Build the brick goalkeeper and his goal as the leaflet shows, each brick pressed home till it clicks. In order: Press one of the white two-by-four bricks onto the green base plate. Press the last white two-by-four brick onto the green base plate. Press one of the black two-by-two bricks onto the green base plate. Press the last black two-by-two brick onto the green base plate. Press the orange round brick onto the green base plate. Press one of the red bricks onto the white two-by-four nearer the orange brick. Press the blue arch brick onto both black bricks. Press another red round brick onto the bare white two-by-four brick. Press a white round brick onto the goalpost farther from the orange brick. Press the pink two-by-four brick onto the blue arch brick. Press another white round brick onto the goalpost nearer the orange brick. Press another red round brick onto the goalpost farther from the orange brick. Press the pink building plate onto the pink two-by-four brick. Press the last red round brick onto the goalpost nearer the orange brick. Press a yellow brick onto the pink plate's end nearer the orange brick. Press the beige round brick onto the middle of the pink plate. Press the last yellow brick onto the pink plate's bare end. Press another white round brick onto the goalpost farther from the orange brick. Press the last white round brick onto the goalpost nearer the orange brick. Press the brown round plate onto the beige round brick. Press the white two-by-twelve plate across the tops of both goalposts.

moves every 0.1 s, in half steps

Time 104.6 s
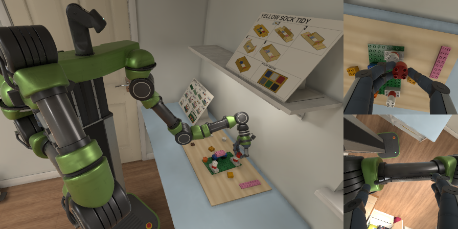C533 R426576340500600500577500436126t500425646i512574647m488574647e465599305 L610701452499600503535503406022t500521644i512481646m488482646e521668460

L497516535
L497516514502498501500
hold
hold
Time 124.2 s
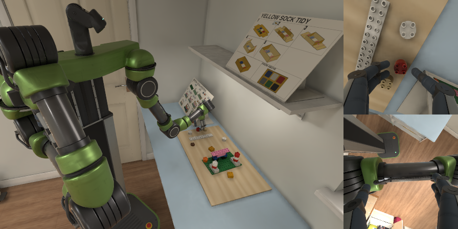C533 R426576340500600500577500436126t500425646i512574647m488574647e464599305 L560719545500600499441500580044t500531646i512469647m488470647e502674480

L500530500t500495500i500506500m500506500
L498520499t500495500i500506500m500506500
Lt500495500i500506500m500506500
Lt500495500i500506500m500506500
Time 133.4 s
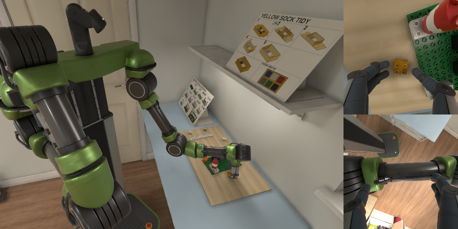C533 R426576340500600500577500436126t500425646i512574647m488574647e465599305 L595719433500600500503500600047t500532645i512468647m488468647e512672440

L498516499t500495500i500505500m500505500
Lt500495500i500505500m500505500
Lt500495500i500505500m500505500
Lt500495500i500505500m500505500
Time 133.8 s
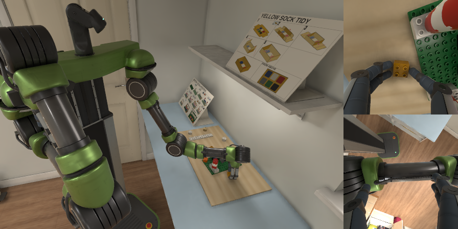C533 R426576340500600500577500436126t500425646i512574647m488574647e465599305 L595721433500600500503500600034t500526645i512475647m488475647e512672440

Lt500495500i500505500m500505500
L497496501t500495500i500505500m500505500
L497476503500502500500t500495499i500504499m500504499
L494452506500506500500t500485494i500512496m500512496
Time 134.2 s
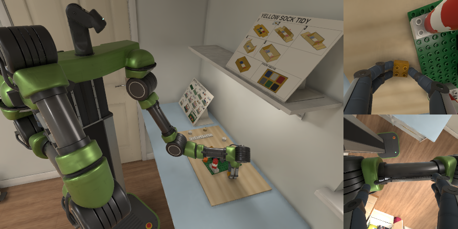C533 R426576340500600500577500436126t500425646i512574647m488574647e465599305 L595721433500600500503500600028t500523646i512478647m488478647e512673440

L485422520498524499500t500475488i500520492m500520492
L471406537498542499500t500473486i500522491m500522491
L457406557497564501500t500473488i500523491m500523491
L448416571497578501500t500474489
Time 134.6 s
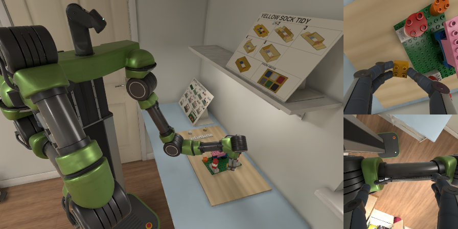C533 R426576340500600500577500436126t500425646i512574647m488574647e465599305 L591706438500600499524501597025t500520644i512478647m488478647e507675443

L441434579497588503500
L440450583497592501500
L441468579499590502500
L447482575499584502500
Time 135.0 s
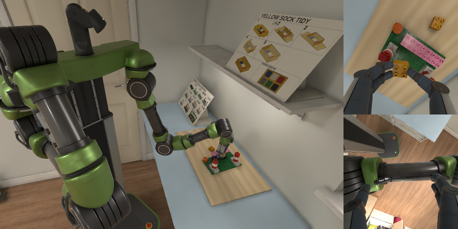C533 R426576340500600500577500436126t500425646i512574647m488574647e465599305 L582697452498600497571504571025t500520644i512478647m488478647e494681450

L455498563499572502500
L464512551499558502500
L476524532499538502500
L486530516
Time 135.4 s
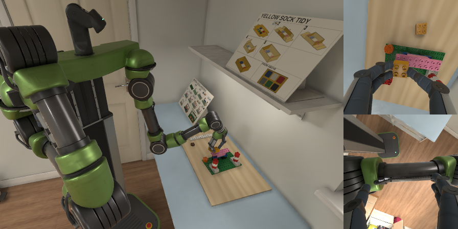C533 R426576340500600500577500436126t500425646i512574647m488574647e465599305 L575697461496600498591505542025t500520644i512478647m488478647e486683454

L494524506500506500500
hold
hold
hold
L498502499
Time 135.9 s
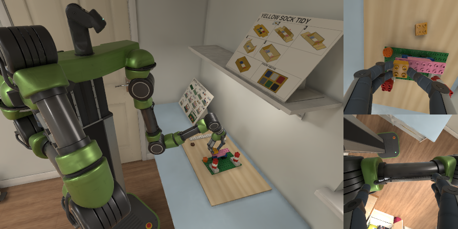C533 R426576340500600500577500436126t500425646i512574647m488574647e465599305 L575701462495600498593505537025t500520644i512478647m488478647e484683454

L498508499
L498510499
L497508501
L497508501
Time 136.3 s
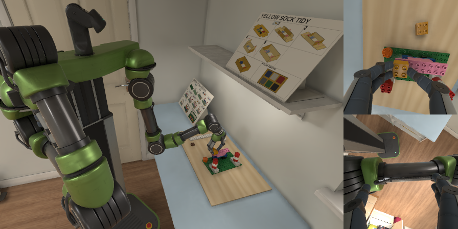C533 R426576340500600500577500436126t500425646i512574647m488574647e465599305 L575702462495600498593505537025t500520644i512478647m488478647e483683454

L497508501
L497510501
L498514499
L498518499
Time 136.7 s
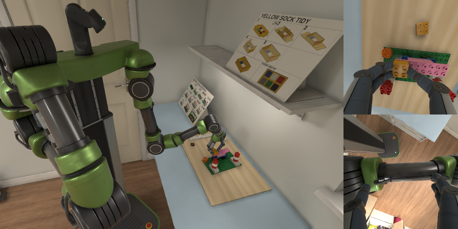C533 R426576340500600500577500436126t500425646i512574647m488574647e465599305 L575704462496600498593505537025t500520644i512478647m488478647e482683454

L497520501
hold
hold
L497506501
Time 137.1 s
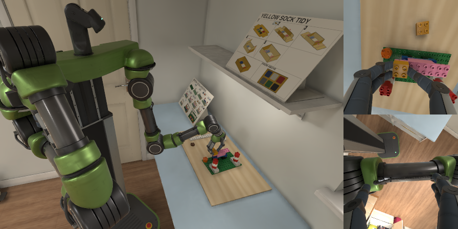C533 R426576340500600500577500436126t500425646i512574647m488574647e465599305 L574704462496600498593504537025t500520644i512478646m488478646e482684454

L497500501
hold
L497500501
hold
hold
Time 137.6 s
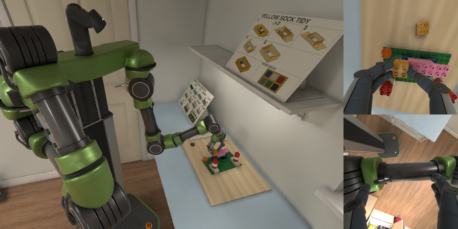C533 R426576340500600500577500436126t500425646i512574647m488574647e465599305 L574704462496600498593505537025t500521644i512478646m488478647e482684454

L498498499t500487495i500512496m500512496
L498496499t500499500i500501500m500501500
L500492500t500501500i500499500m500499500
L499482502t500502500i500497500m500497500
L499464502t500503500i500497500m500497500
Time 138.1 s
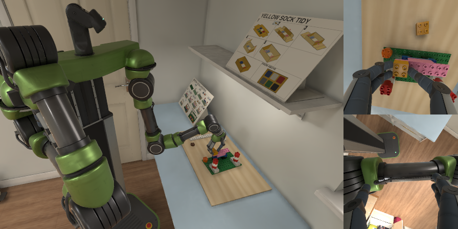C533 R426576340500600500577500436126t500425646i512574647m488574647e465599305 L575703462495600498593505537030t500523645i512476647m488476647e483684454

L497450508501496498500t500508500i500492500m500492500
L496450530501484498500t500511501i500490500m500490500
L498460563501466498500t500510501
L497476602500444500500
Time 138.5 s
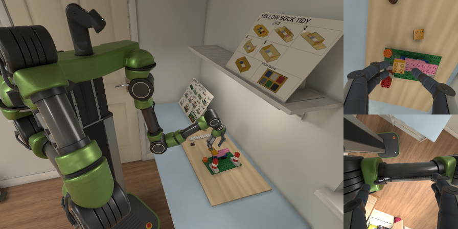C533 R426576340500600500577500436126t500425646i512574647m488574647e465599305 L574696465496600498591504542047t500532645i512468647m488468647e486683455

L498492632502428501500
L496504651503418499500
L496512657503414499500
L496520657503412499500
